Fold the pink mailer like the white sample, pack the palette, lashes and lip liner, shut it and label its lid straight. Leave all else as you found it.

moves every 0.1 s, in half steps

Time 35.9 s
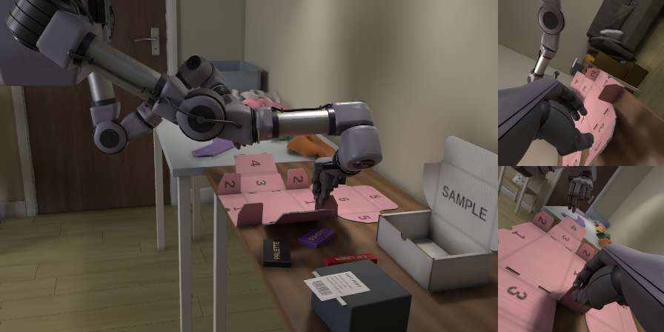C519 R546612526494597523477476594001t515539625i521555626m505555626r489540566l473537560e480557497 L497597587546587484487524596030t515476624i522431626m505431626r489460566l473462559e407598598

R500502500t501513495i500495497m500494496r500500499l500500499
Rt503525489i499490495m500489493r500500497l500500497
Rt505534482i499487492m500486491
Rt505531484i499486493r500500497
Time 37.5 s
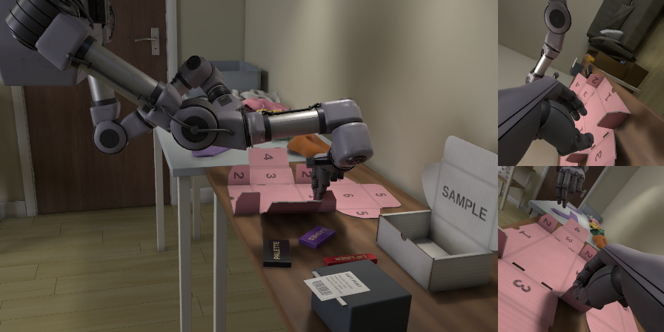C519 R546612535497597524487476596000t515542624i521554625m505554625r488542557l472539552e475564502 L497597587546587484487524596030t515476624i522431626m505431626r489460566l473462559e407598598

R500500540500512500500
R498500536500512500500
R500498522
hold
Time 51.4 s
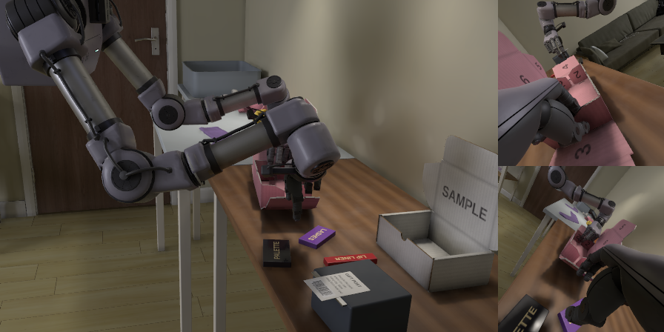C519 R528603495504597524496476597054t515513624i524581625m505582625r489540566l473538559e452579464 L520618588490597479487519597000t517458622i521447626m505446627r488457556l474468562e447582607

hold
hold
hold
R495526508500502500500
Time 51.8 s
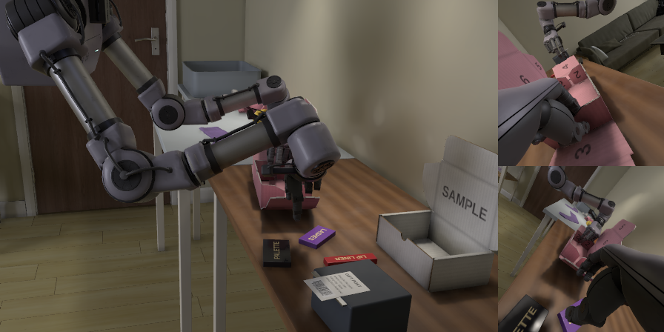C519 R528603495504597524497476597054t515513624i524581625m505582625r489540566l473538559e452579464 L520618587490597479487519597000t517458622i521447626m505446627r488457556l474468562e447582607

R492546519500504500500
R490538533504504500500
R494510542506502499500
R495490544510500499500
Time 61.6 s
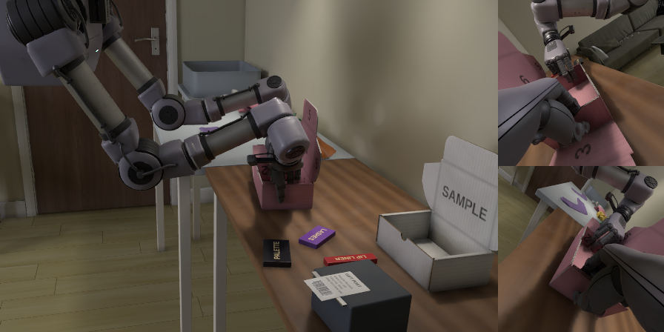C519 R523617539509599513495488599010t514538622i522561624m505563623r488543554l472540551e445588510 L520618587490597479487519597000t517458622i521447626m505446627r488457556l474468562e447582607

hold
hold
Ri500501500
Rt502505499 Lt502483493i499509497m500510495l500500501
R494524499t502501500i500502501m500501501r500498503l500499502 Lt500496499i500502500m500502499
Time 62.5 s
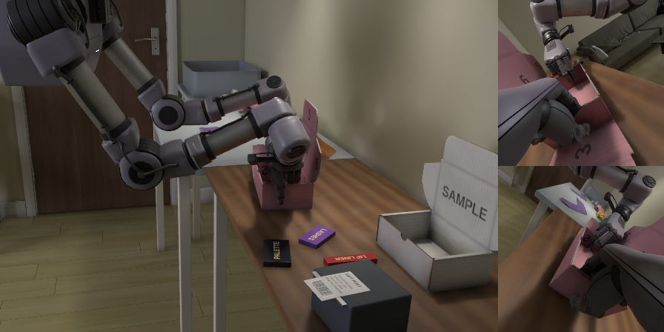C519 R523617539507599513496487599021t515529624i522565626m505566625r489540560l473537558e446588510 L520618587490597479487519597001t517461622i521445627m505444627r488457556l474468560e447582607

R494496499t500498500r500500507 L494504499t500503500i500496499m500497499
R494468499r500500506l500500501 L494470499t499510501i501491499m500491499r500502504l500498500
R498436502r500500505 L496432502t499514501i501489499m500489499r500503506l499496500
R504418502502500502500r500500501 L501408510500500498500t499515502i501488500m500489500r500503507
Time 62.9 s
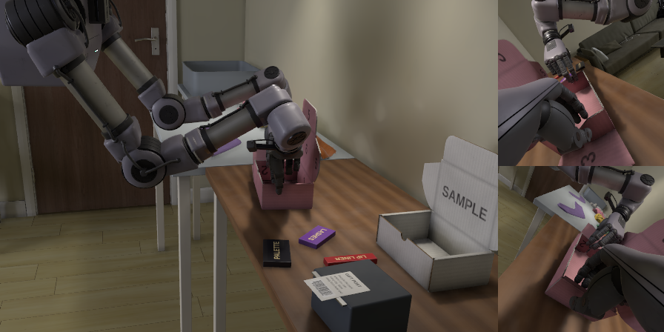C519 R522607539505599513496488599022t515528624i522566625m505566625r489540568l473537559e448587511 L519608588489597480487519597021t516471623i522436625m505435625r489459560l474466561e447582607

R503428510508498503500r500500499 L499418530501498492500t499513501i501489500m500490500r500501506l499497500
R499460528517492506500 L489446567500494482500t500512501i501490500m500490500r500500504l500498499
R497486544525488509500 L481472599501492474500t500512501i501490500m500490500r500500503
R498498552531488509500 L482490615498492478500t500510500i501492500m500491500l500499499
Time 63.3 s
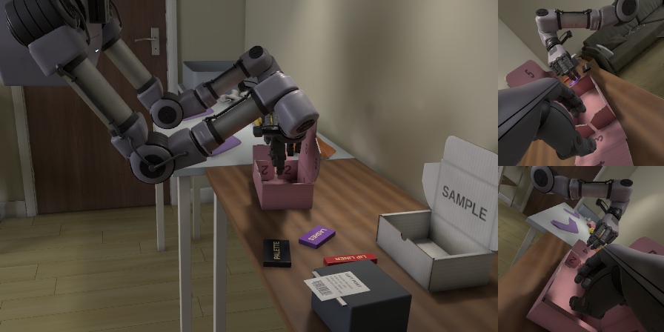C519 R522599547500597526491474596022t515528624i522566625m505566625r489540567l473537559e452585510 L517597603504598480485520597049t515486625i523423626m505422626r489460566l473463560e443583619

R501502544527490507500 L488500613498496486500t500505500
R501502524515494506500 L492508616497498494500t500501500
R499502508506498503500 L490520610496500498500t500498500i500499500
L492540594
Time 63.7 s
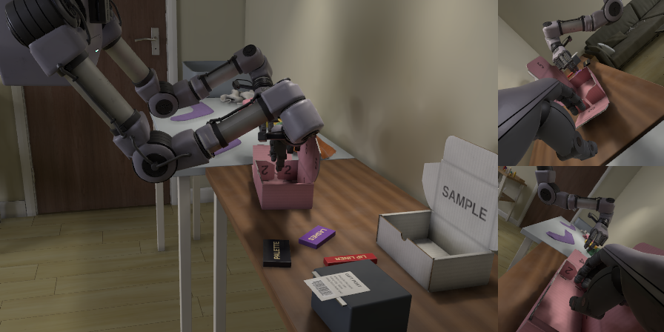C519 R522599552495593536489464593022t515528624i522566625m505566625r489540567l473537559e453584510 L516600627509597478485523596054t515489625i524419626m505418626r489460566l473463560e436580642

L493548570498500500500
L496530534
L501512512
L502502500
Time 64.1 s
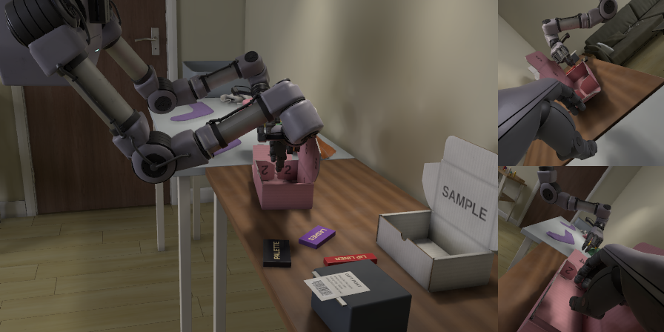C519 R522599551495593536489464593022t515528624i522566625m505566625r489540567l473537559e453584509 L515605634509597477485524596054t515488625i524419626m505418626r489460566l473463560e434578648

hold
hold
hold
R500502502
hold
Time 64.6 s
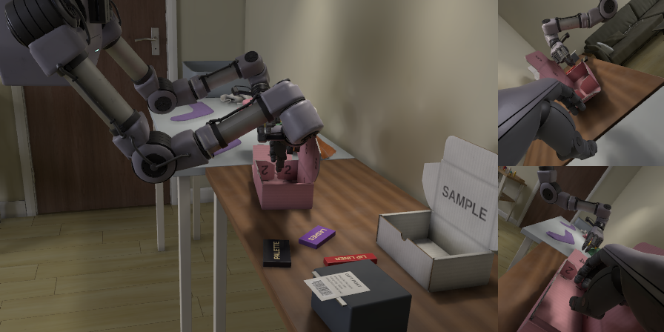C519 R522599552495593536489464593022t515528624i522566625m505566625r489540567l473537559e453584510 L515605633509597477485524596054t515488625i524419626m505418626r489460566l473463560e434578647

hold
hold
R503530525t500502500i500497500m500497500 L500526496
R505558549500498500500t500505500i499495500m500495500 L501548492500498500500
R501568544i499495500m500495500 L499536494
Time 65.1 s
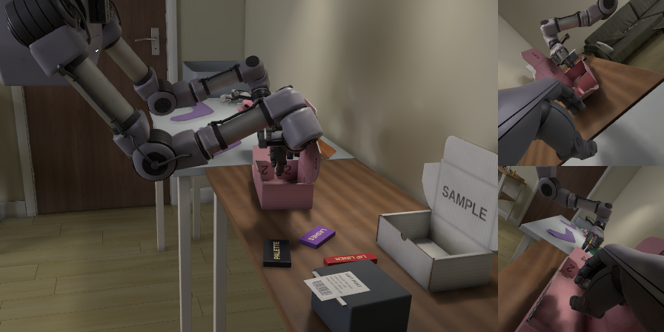C519 R522606557495593536488464592018t515530624i522563626m505563626r489540566l473537559e452583514 L515610632509597477484524596054t515488625i524419626m505418626r489460566l473463560e434580646

R501566526t500504500i499494500m500494500 L498512498
R503566510t500504500i499494500m500494500
R502560500t500504500i499494500m500494500
R500550496t500504500i499494499m500494499
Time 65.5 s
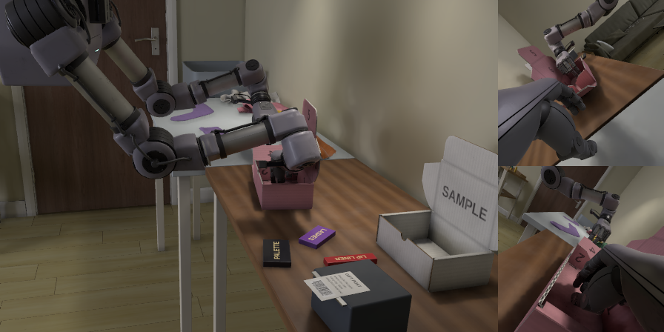C519 R523619560495593536488464592006t515535624i521556626m505556626r489540566l473537559e452583515 L515612632509597477484524596054t515488625i524419626m505418626r489460566l473463560e434580645

R500536496t500504500i499494499m500494499
R498526500t499501501i500496500m500496500
Rt498497502
Rt497496503
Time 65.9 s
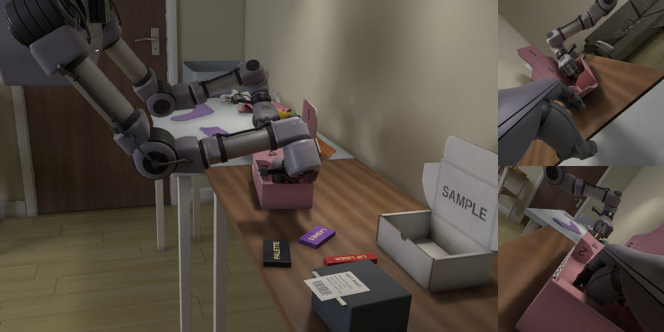C519 R524622558495593536488464593000t518546622i521556627m505551625r489540566l473537559e452583514 L515612632509597477484524596054t515488625i524419626m505418626r489460566l473463560e434580645

Rt497497502
Rt498498500i499492497m500497498 L498500504
Rt500508496i499486495m500492496r500500497l500500498
Rt502520489i498480491m500487492
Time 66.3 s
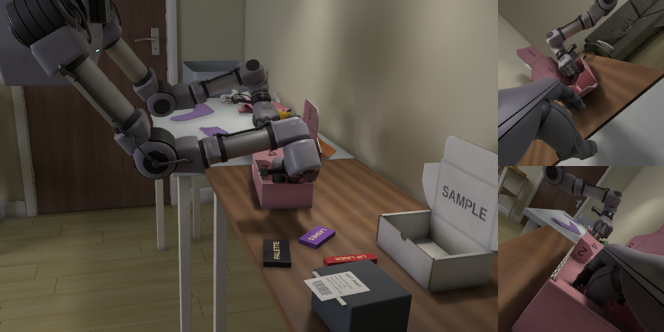C519 R524622560496593536488464592000t516547622i521555627m505550625r489540566l473537559e452583514 L515612632509597477484524596054t515488625i524419626m505418626r489460566l473463560e434580645

Rt503524487i498479490m500485491r500500497l500500497 L496500502
Rr500500497
Rm500487493r500500497l500500498
Rr500500497l500500498 L496502498
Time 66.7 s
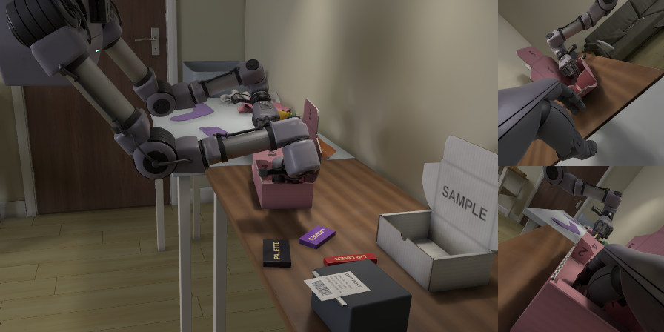C519 R524622560496593537487463592000t516549621i521554626m505549623r489540562l473537556e452583514 L515612633509597478484524596054t515488625i524419626m505418626r489460566l473463560e433580645

Rr500500497l500500498 L496502498
R492518495l500500498 L497502490498500500500
R492522495r500501497l500501498 L501500474494500499500
Rl500501498 L502492460490500499500
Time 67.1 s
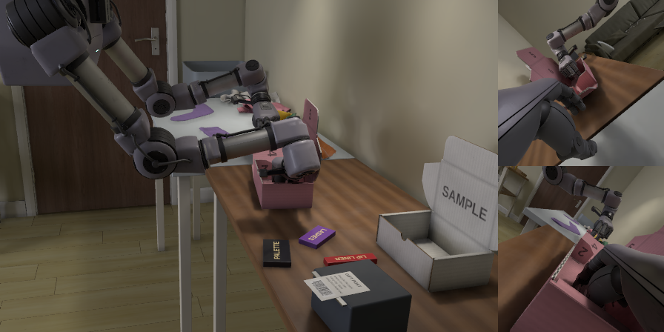C519 R524622561496593537487463592000t516549621i521554626m505549623r489540558l473538553e452583514 L515612630509597476484525595054t515488625i524419626m505418626r489460566l473463560e433581644

R493524493 L501480452486500499500
Rt503521488r500501499l500501499 L502476446486500499500
Rl500501499 L502476442490500499500m500498500
Rr500502499 L501476438
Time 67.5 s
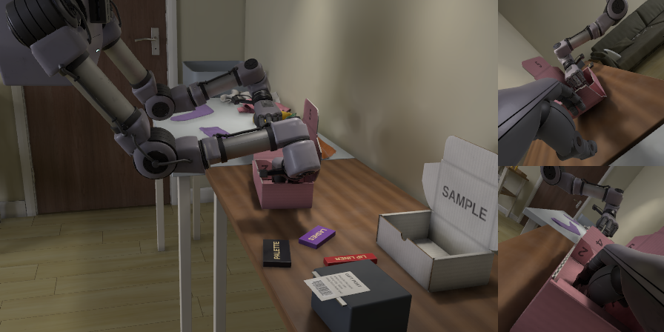C519 R524622561496593537487463592000t515549621i521554626m505549623r488541557l473539552e452583514 L517607620511594467485534593053t515488625i524419626m505419625r489460566l473463560e433583641

Ri498479491l500501499 L501476438
L503480438502500500500m500499500
L503480436504500500500
L503484436506500501500
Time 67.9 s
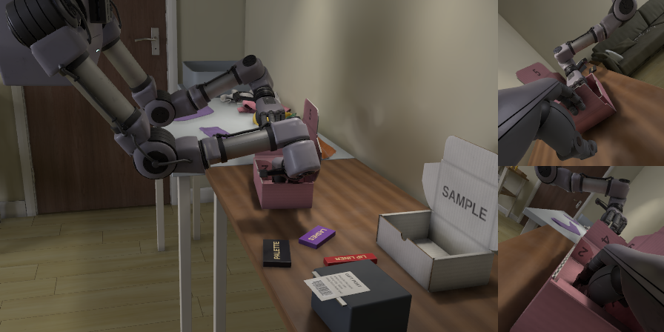C519 R524622561496593537487463592000t515549621i521554626m505549623r488543556l472540551e452583514 L518602606511594468485533593053t515488624i524419626m505419625r489460566l473463560e436586630

L502488440506500501500
L502494444508500503500
L502500446510500503500
L501508452510500501500
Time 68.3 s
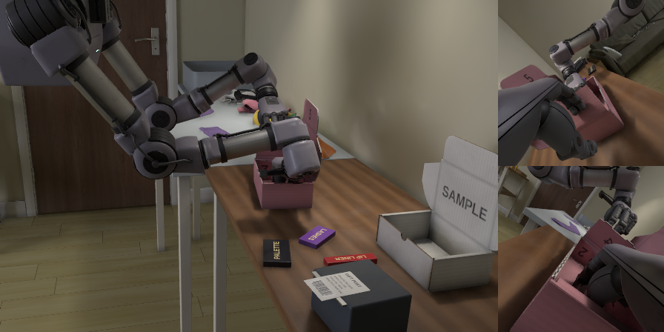C519 R524622561496593537487463592000t515549621i521554626m505549623r488543556l472540551e452583514 L519600595509596474484527595053t515488624i523420626m505418625r489460566l473463560e439587617

L501516456510500501500
L500524462510502501500i500496500m500501500
L499532468512502503500i501495500
L498530480510500503500i501494500
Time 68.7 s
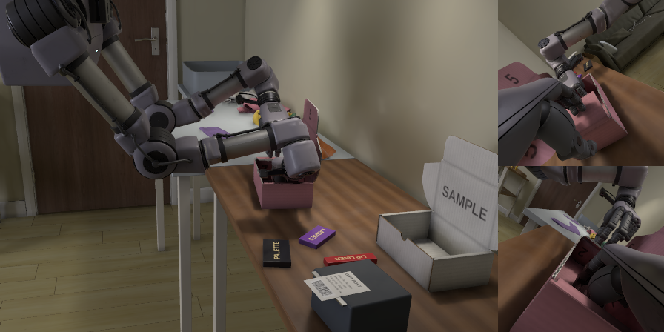C519 R524622561496593537487463592000t515549621i521554626m505549623r488543556l472540551e452583514 L519605588508598481484520597053t515488624i523421625m505419625r489460566l473463560e440587605

hold
Li500497500
L498504498i500501500m500499500
hold
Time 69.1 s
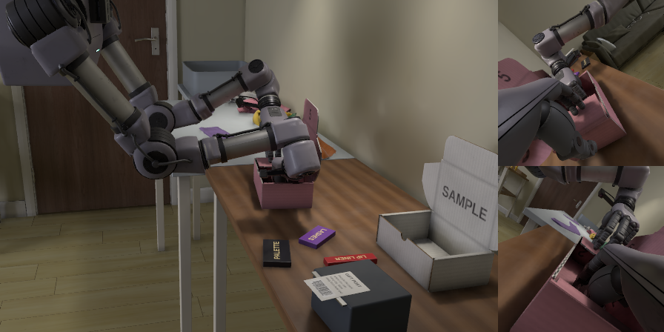C519 R524622561496593537487463592000t515549621i521554626m505549623r488543556l472540551e452583514 L519606587508598483484518597055t515488624i524417625m505419625r489460566l473463560e440586603

Li500502500
hold
L498508496502502500500t500497500i500503500m500503501
L499520490502506500500t500495500i500505500m500504501
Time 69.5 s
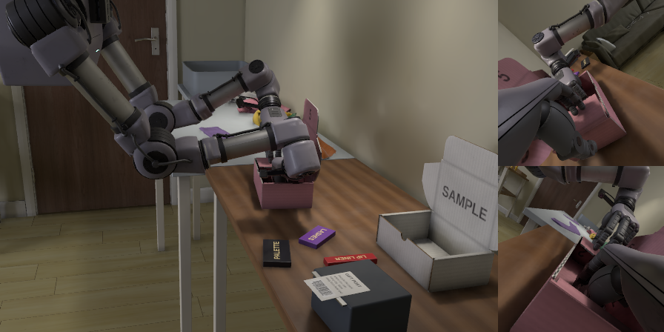C519 R524622561496593537487463592000t515549621i521554626m505549623r488543556l472540551e452583514 L520607586508598484485517597053t515487624i524418625m505419625r489460566l473463560e440586603

L499526488504506498500i500505500m500505500
L497526494507502495500t500496500i500505500m500505500
L494522497505500492500t500496500i500505500m500505500
L494518501503498492500t500496500i500505500m500499500
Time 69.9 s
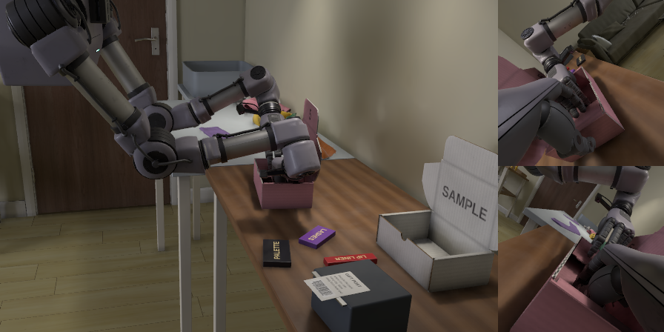C519 R524622561496593537487463592000t515549621i521554627m505549623r488543556l472540551e452583514 L520612585511599486488515598041t515482625i523425625m505426625r489460566l473463560e439587600

L496516504503498490500t500496500i500505500
L496512504503498490500t500496500i500499500
L494510503501498492500t500496500
L494508503501498492500t500495500
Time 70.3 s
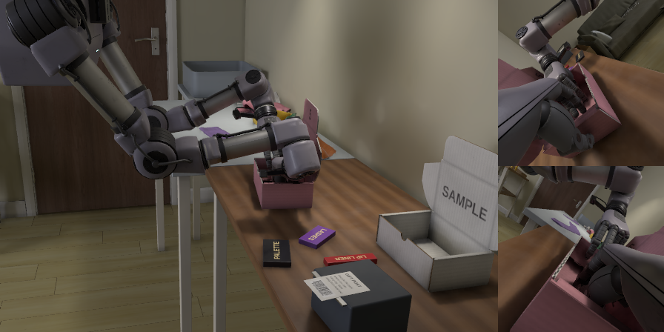C519 R524622561496593537487463592000t515549621i521554626m505549623r488543556l472540551e452583514 L520614586517598488487514598037t515478625i523427625m505424625r489460566l473463560e435589600

L496508502501500492500t500495500
L496508502t500495500
Lt500496500
L496506502t500496500
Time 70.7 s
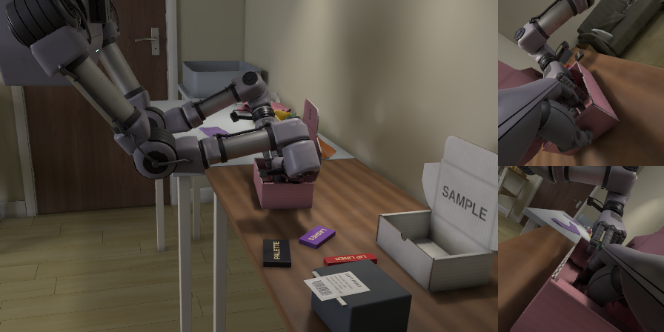C519 R524622561496593537487463592000t515549621i521554626m505549623r488543556l472540551e452583514 L519615587521597488487515598032t515472625i523424625m505423625r489460566l473463560e434590600

L496506502t500499500i500500501
L496506502t500494498i500504500m500503500r500500499l500500499
L498504502r500500498l500499498
L498504504500498502500t500494498m500504499
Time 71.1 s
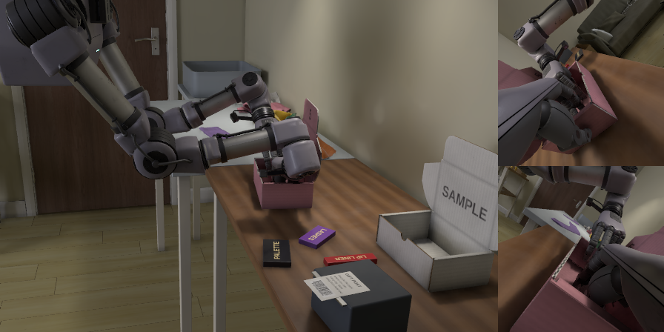C519 R524622561496593537487463592000t515549621i521554626m505549623r488543556l472540551e452583514 L519615588521597488487515598028t515468624i523425626m505425625r489460565l473462559e433590601

L496504504500496500500i500505499r500500498
L496502502t501495499m500503499r500499498l500500499
Lt501495499i500506499m500504499r500499498l500500498
Lt501495499
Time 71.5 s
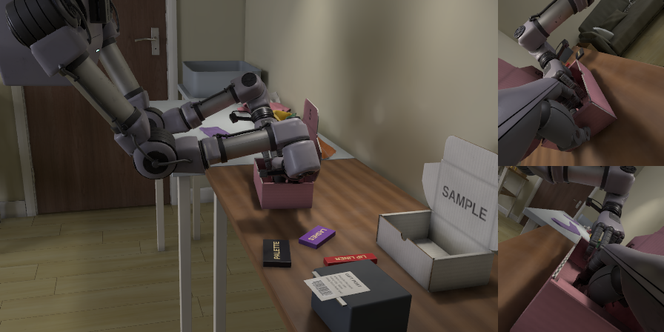C519 R524622561496593537487463592000t515549621i521554626m505549623r488543556l472540551e452583514 L519616588521597489486515598024t515466623i523426625m505426624r489459563l473462557e433590601

Lt501493498i499507499m500505499r500500499
Lt501492498i499507499m500505499r500500499l500500499
Lt501491497i499507499m500505499r500500498
Lt501489497i499507499m500505499
